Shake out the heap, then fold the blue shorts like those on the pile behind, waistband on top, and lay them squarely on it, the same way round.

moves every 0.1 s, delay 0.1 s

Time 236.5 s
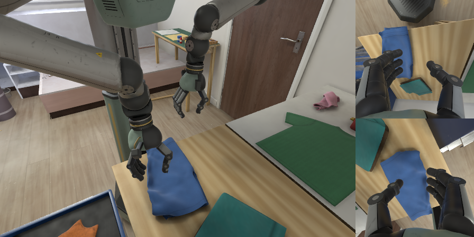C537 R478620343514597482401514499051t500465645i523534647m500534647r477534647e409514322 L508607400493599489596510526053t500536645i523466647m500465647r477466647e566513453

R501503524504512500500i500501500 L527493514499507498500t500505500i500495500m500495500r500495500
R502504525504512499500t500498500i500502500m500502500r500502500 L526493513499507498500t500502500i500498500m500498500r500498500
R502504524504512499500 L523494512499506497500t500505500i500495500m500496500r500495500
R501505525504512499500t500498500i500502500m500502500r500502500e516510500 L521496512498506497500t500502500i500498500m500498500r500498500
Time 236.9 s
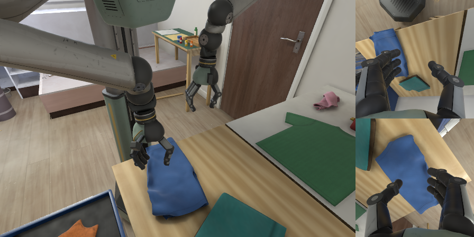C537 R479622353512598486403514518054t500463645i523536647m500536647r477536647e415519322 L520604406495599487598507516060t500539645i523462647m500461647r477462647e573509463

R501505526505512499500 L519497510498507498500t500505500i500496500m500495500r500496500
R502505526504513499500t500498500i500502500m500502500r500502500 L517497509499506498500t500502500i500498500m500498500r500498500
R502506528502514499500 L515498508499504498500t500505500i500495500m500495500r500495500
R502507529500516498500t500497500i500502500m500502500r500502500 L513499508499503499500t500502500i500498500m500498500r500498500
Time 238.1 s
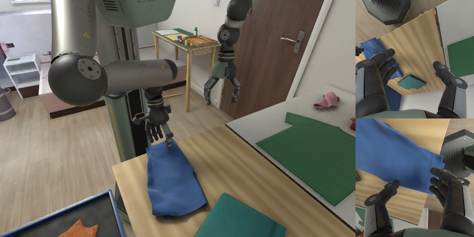C537 R481633388511597481439522576066t500457645i523541647m500541647r477541647e448545334 L539603414498599484600502500083t500551645i523450647m500450647r477450647e581503480

R500511520498510497500i500502500r500502500e548501520 L506499504499502499500t500505500i500496500m500496500r500496500
R499511517498508497500t500498500i500502500r500502500e542501521 L505500503499502499500t500502500i500498500m500499500r500498500
R498511514498506498500m500501500e534502521 L503500502500502500500t500505500i500495500m500496500r500495500
R498510512498504498500e526502519 L501499502500502500500t500502500i500498500m500498500r500498500
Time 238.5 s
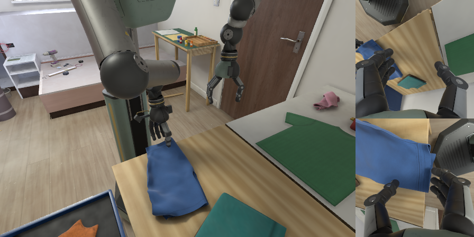C537 R481639396513596476451527583069t500456645i523543647m500543647r477543647e468546343 L542603416499599483600500497090t500554645i523447647m500447647r477447647e581502483

R499507509499503498500e518501516 Lt500505500i500496500m500495500r500496500
R499505506499503499500e510502508 L500499500500501499500t500508499i500493499m500493499r500493499
Re504501503 Lt500510500i500490500m500490499r500490500
Lt500510500i500489499m500489499r500489499
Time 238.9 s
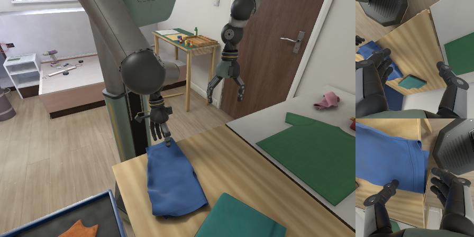C537 R480642399514596474456530585070t500455645i523544647m500543647r477543647e477548350 L543603416499599483600500495102t500560645i523440647m500441647r477440647e582502484

Lt500506501i500493500r500493500
R499499501 Lt500505500
Lm500499500
hold
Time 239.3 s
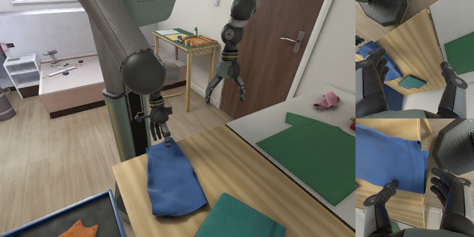C537 R480642399513596474456530585070t500455645i523544647m500543647r477543647e477548350 L543603416499599483600500495120t500569645i523431647m500431646r477431647e582502483

hold
hold
R498499501 L498500500
hold
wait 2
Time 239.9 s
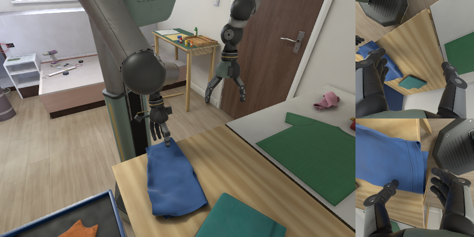C537 R480642399513596474456529585070t500455645i523544647m500543647r477543647e477548351 L542603416499599483600500495121t500571645i523431647m500431646r477431647e581502483

R498504497t500497500i500503500m500503500r500503500
R497508494t500498500i500502500m500502500r500502500
R498510494t500495500i500505500m500505500r500505500
R500511495t500498500i500502500m500502500r500502500
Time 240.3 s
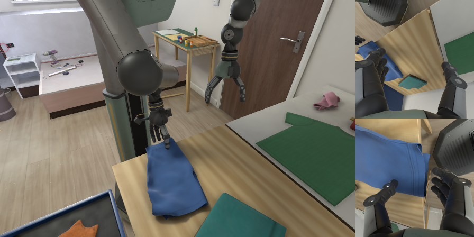C537 R480645397513596474456530585074t500453645i523545647m500545647r477545647e475548349 L542603416499599483600500495122t500571645i523431647m500431646r477431647e581502483

R501512496t500495500i500504500m500504500r500504500
R502511496t500498500i500501500m500501500r500501500
R501509497t500495500i500504500m500505500r500504500
R500508499t500499500i500501500m500501500r500501500
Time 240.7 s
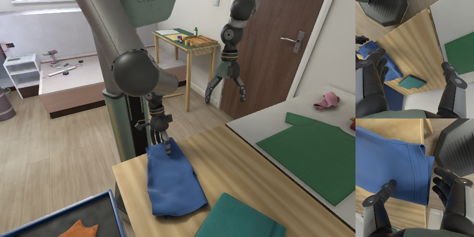C537 R481650395513595473456530585081t500450645i523549647m500548647r477548647e474547347 L542603416499599483600500495121t500571645i523431647m500431646r477431647e581502483

R500504499e497499497 L499499501
R500500499t500503500i500499500m500498500r500499500e494499495
R500499498t500502500i500500499m500499500r500500499e496498495
R501498498t500505500i500498500m500498500r500498500
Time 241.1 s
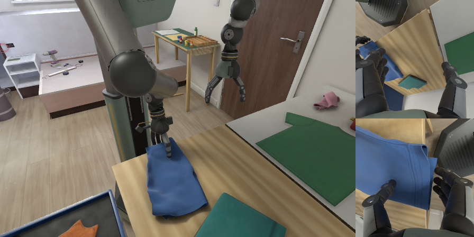C537 R481652394513596474456529585082t500450645i523550647m500549647r477550647e472547346 L542603416499599483600500495121t500571645i523431647m500431646r477431647e581502483

R501498498t500500499i500499500r500499500
R501497498t500503499i500496500m500495500r500496500
R500495499t500502500i500495500m500495500r500495500
R499492501t500503500i500495500m500495500r500495500
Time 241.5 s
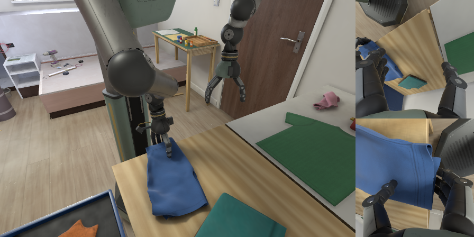C537 R482651393513596474456529585076t500452645i523547646m500546647r477547646e472546344 L542603416499599483600500495121t500571645i523431647m500431646r477431647e581502483

R499490501i500495500m500495500r500495500
R499491501t500504500i500495500m500495500r500495500
R500493500t500503500i500495500m500495500r500495500
R501495498t500504500i500495500m500495500r500495500
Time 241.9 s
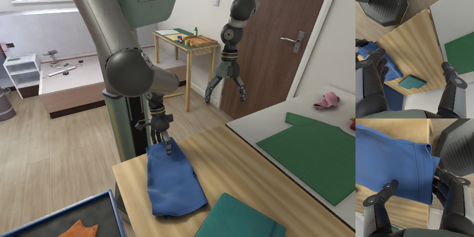C537 R481647393513596474456529585067t500455645i523541646m500540647r477541646e471545344 L542603416499599483600500495121t500571645i523431647m500431646r477431647e581502483

R502496496t500505500i500495500m500495500r500495500
R502497495t500506500i500495500m500495500r500495500
R502498495i500495500m500495500r500495500
R502499496t500505500i500495500r500496500
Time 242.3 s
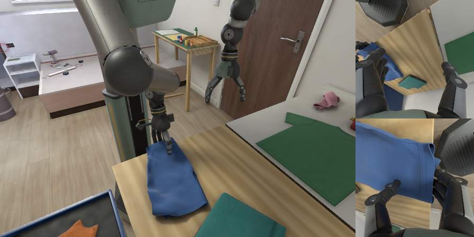C537 R483646391513596474456529585056t500460645i523536646m500535647r477536647e471544343 L542603416499599483600500495121t500571645i523431647m500431646r477431647e581502483

Rt500505500
Rt500501500i500499500r500499500
Rt500504500i500498500m500497500r500497500
Rt500502500i500499500m500499500r500499500
Rt500504500i500498500m500498500r500498500
R499499501t500502500i500497500r500497500
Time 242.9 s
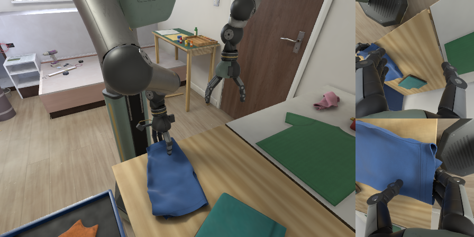C537 R483646390513596474456529585047t500466645i523532647m500531647r477532647e471543342 L542603416499599483600500495121t500571645i523431647m500431646r477431647e581502483

R498499502i500499500r500499500
R498499503t500506499i500497500m500496500r500496500
R498498503t500503500m500497500r500497500
R498498503t500505500i500495500m500495500r500495500
R498499503t500504500i500495500m500495500r500495500
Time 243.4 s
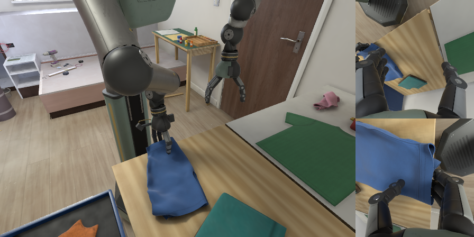C537 R483646391513596474456529585040t500470645i523529647m500528647r477529647e471544342 L542603416499599483600500495121t500571645i523431647m500431646r477431647e581502483

R499499503t500505500i500495500m500495500r500495500
R499499503t500505500i500495500m500495500r500495500
R498498502t500504500i500495500m500495500r500495500
R498498502t500504500i500495500m500495500r500495500
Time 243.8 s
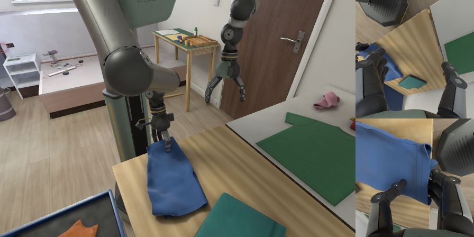C537 R482645392513596474456529585030t500474645i523524647m500522647r477523647e471544343 L542603416499599483600500495121t500571645i523431647m500431646r477431647e581502483

R498499503t500504500i500495500m500495500r500495500
R498499503t500504500i500495500m500495500r500495500
R499499503t500504500i500495500m500496500r500495500
R499498503t500504500i500495500m500495500r500495500
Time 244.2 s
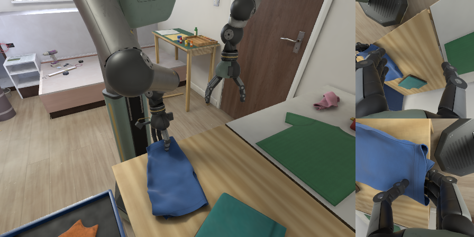C537 R482645393513596474456529585020t500479645i523518647m500516647r477518647e471545344 L542603416499599483600500495121t500571645i523431647m500431646r477431647e581502483

R498498503t500504500i500495500m500495500r500495500
R498499503t500504501i500494500m500495500r500494500
R498499503t500504501i500494500m500494500r500494500
Rt500505500i500494500m500494500r500494500
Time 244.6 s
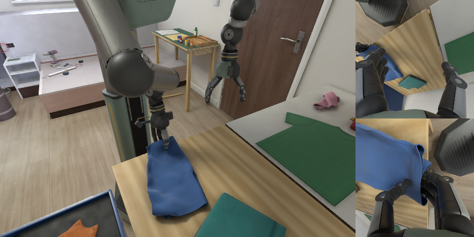C537 R481645394513596474456529585010t500483645i523513647m500511647r477512647e471546344 L542603416499599483600500495121t500571645i523431647m500431646r477431647e581502483

Rt500506500i500494500m500494500r500494500
R499499501t500507499i500494499m500494499r500494499
Rt500507499i500494499m500493499r500493499
Rt500503498m500497498r500497499
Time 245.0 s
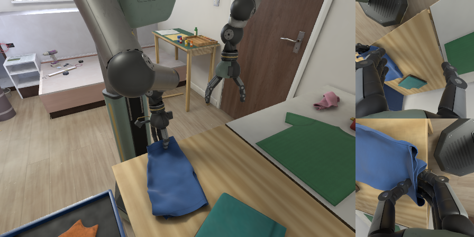C537 R481645394513596474456529585003t500486646i523506647m500507648r477506647e472546345 L542603416499599483600500495121t500571645i523431647m500431646r477431647e581502483

Rt500509496i500497498m500493497r500497498
Rt500515494i500494498m500490496r500495498
Rt500518492i500493497m500488495r500493497
hold
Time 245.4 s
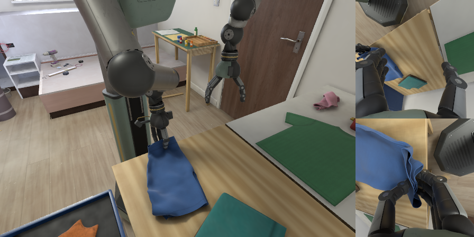C537 R481645394513596474456529585002t500487646i523502646m500507648r477502646e472546345 L542603416499599483600500495121t500571645i523431647m500431646r477431647e581502483

Ri500496498
hold
hold
R500491500502500501500
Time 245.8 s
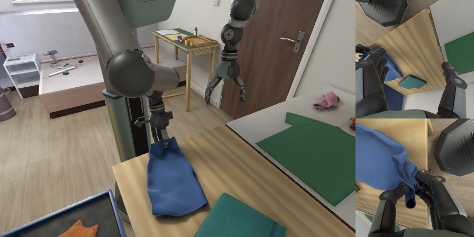C537 R481645394513596474456529585002t500488645i523499645m500508648r477498645e472546345 L542603416499599483600500495121t500571645i523431647m500431646r477431647e581502483

R500483499504500502500
R501480498505500502500
R502479496504500502500
R502478494504500502500e499478484
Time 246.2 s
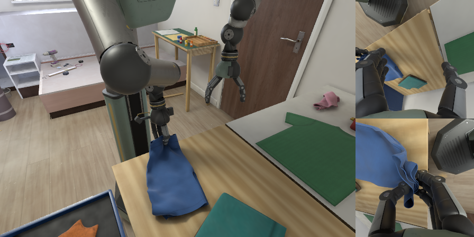C537 R481638393511597479455523586002t500489645i523499645m500508648r477498645e470542340 L542603416499599483600500495121t500571645i523431647m500431646r477431647e581502483

R504477492504500502500e502472483
R506477489504500502500e501467482
R507477487504500502500e494468481
R508477483504500502500
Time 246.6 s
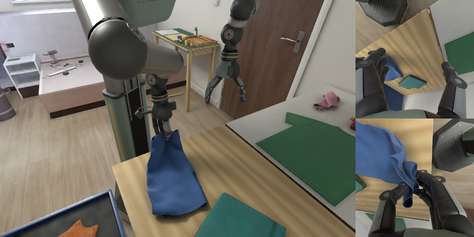C537 R484628389508599485454517587002t500489645i523499645m500509648r477498645e470531333 L542603416499599483600500495121t500571645i523431647m500431646r477431647e581502483

R508479481504500503500
R510480478504500503500
R512481476504500502500
R514484473504500502500
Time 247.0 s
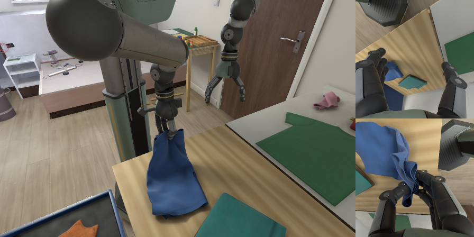C537 R488620380504600491454510588002t500489645i523499645m500509648r477498644e463519325 L542603416499599483600500495121t500571645i523431647m500431646r477431647e581502483

R515486471504500502500
R515489470504500502500
R515492469504500502500
R515496469504500502500e489489496
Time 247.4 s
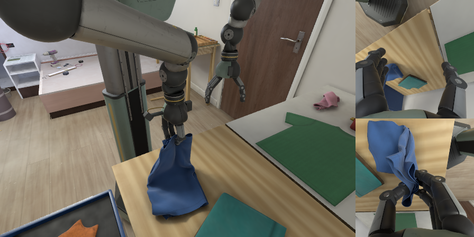C537 R495614368501600498453502588002t500489645i523499645m500509648r477498644e452510320 L542603416499599483600500495121t500571645i523431647m500431646r477431647e581502483

R516499469504500502500
R515503470504500502500
R514505472503500502500
R514508473503501502500
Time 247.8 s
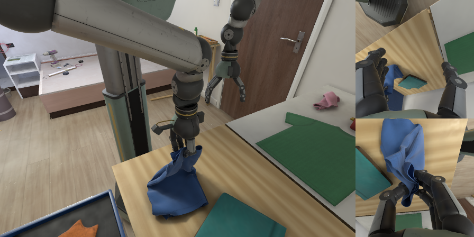C537 R502615354498600504453495588002t500489645i523499645m500509648r477498644e448507318 L542603415499599483600500495121t500571645i523431647m500431646r477431647e581502483

R513511475503501501500
R511513479503500501500
R510514481503500502500
R508516484503500502500
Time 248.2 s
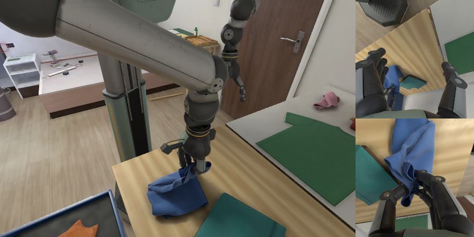C537 R508621343495599510454489588002t500490645i523499645m500509649r477498644e451509319 L542603415499599483600500495121t500571645i523431647m500431646r477431647e581502483

R507517486503500501500
R506517488502500501500
R504517491502500501500
R503516494502500501500
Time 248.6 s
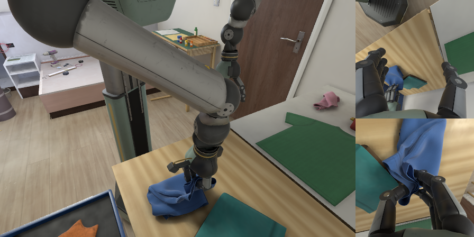C537 R511628337492599514454484587002t500490645i523499645m500509649r477498644e456513321 L542603415499599483600500495121t500571645i523431647m500431646r477431647e581502483

R502516496502500501500
R501515498502500501500
R500514499
R500508501
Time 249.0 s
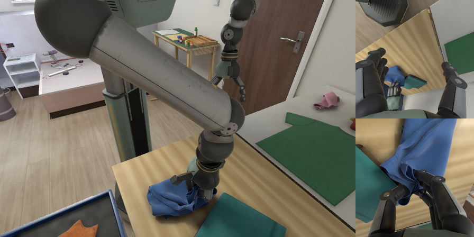C537 R512636335491598518455480587002t500490645i523499645m500509649r477498644e461517324 L542603415499599483600500495121t500571645i523431647m500431646r477431647e581502483

R500501501500500500500
R499499501
hold
hold
R500500500
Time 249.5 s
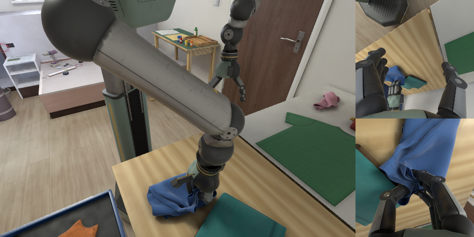C537 R512637335491598518455480587002t500490645i523499645m500510649r477498644e462519325 L542603416499599483600500495121t500571645i523431647m500431646r477431647e581502483

R501501498499500499500
R502503497498500499500
R502505496497500499500
R503505495497500499500
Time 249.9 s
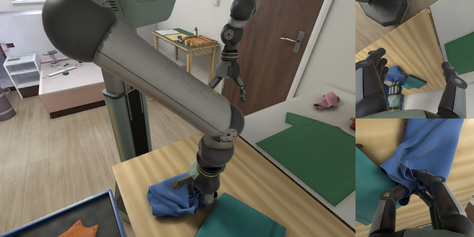C537 R513638334491598517455481587002t500490645i523499645m500510649r477498644e462519325 L542603415499599483600500495121t500571645i523431647m500431646r477431647e581502483

R503505494497500498500
R502504496
R501502498498500499500
R501500499
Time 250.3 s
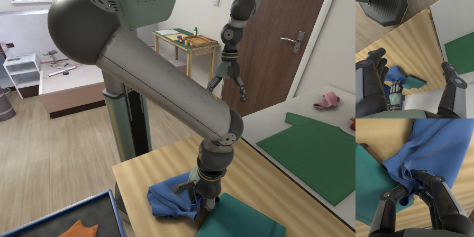C537 R514641331493599513454485588002t500490645i523499645m500509649r477498644e463520325 L542603416499599483600500495121t500571645i523431647m500431646r477431647e581502483

hold
hold
hold
R501499500t500513494i500499499m500487495r500500499
R501499498499500499500t500508496i500503500m500491496r500503500
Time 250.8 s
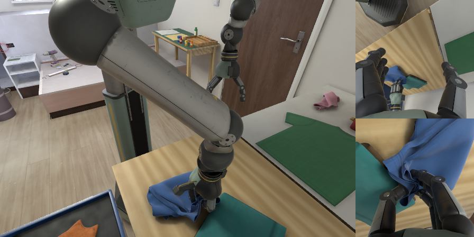C537 R514642331494599512454486588002t500490645i523499645m500509649r477498644e463521326 L542603416499599483600500495121t500571645i523431647m500431646r477431647e581502483

R501499497498500499500t500500499i500510502m500499498r500511502
R501499497t500501500i500508502m500498498r500509502
R502499498498500499500t500497500i500510502m500501498r500511502
R501499498t500499500i500505501m500499498r500505501
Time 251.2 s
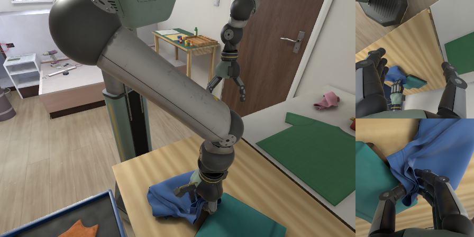C537 R515642329495599510454488588004t500489645i523507646m500511648r477507646e463520326 L542603415499599483600500495121t500571645i523431647m500431646r477431647e581502483

R501498498t500495500i500505500m500503498r500506501
R501498498498500499500t500498500i500501500m500501499r500501500
R501498498t500495500i500504500m500505499r500504500
R501499498498500500500t500497500i500502500m500502500r500501500
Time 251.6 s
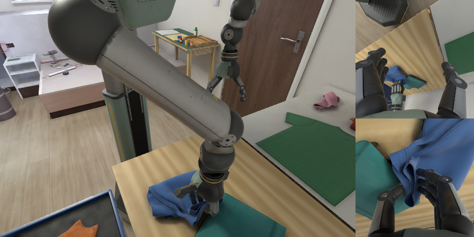C537 R516642328496600508454491588010t500485645i523512647m500513646r477512647e463520325 L542603415499599483600500495121t500571645i523431647m500431646r477431647e581502483

R501499498t500496500i500505500m500504501r500505500
R501498498498500499500t500499500i500502500m500501501r500502500
R501498498t500497500i500505500m500504501r500505500
R501498498499500499500t500499500i500501500m500501500r500501500
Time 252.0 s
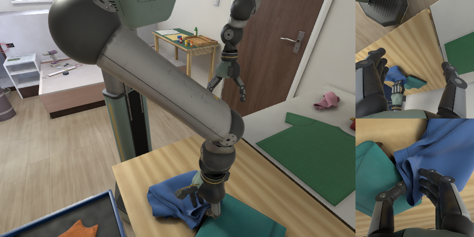C537 R517641326497600506454493588017t500482645i523516647m500516647r477516647e463520325 L542603415499599483600500495121t500571645i523431647m500431646r477431647e581502483

R501498498499500499500t500495500i500504500m500504500r500504500
R501498498498500499500t500498500i500501500m500501500r500501500
R502499498498500499500t500496500i500504500m500504500r500504500
R501499498t500494500i500506500m500506500r500506500
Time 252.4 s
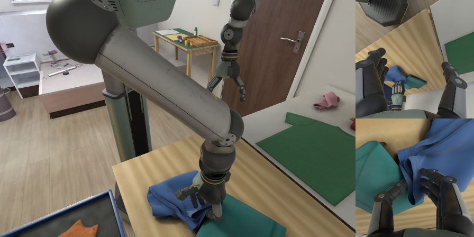C537 R517641325498600504454496589022t500479645i523519647m500519647r477519647e462520325 L542603415499599483600500495121t500571645i523431647m500431646r477431647e581502483

R500499500t500491500i500509500m500509500r500509500
R500498501499500500500t500489500i500511500m500511500r500511500
Rt500490500i500510500m500510500r500510500
hold
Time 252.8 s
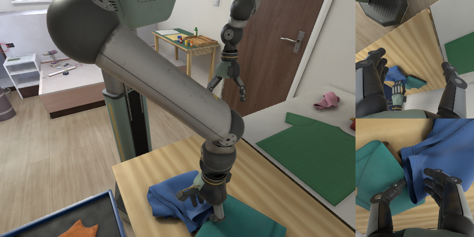C537 R518641324498600503454497589042t500470645i523529647m500529647r477530647e462520325 L542603415499599483600500495121t500571645i523431647m500431646r477431647e581502483

hold
hold
hold
R500497500
R500493499t500499500i500501500m500501500
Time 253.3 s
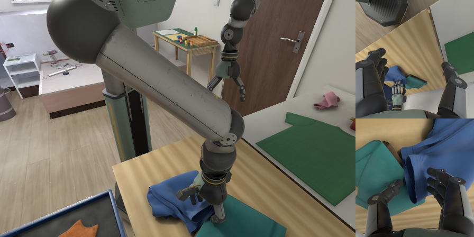C537 R518641324498600503454497589051t500465645i523534647m500534647r477534647e463520325 L542603415499599483600500495121t500571645i523431647m500431646r477431647e581502483

R501489499
R501486499t500499500r500501500
R500484500t500498500i500501500m500501500
R499482500
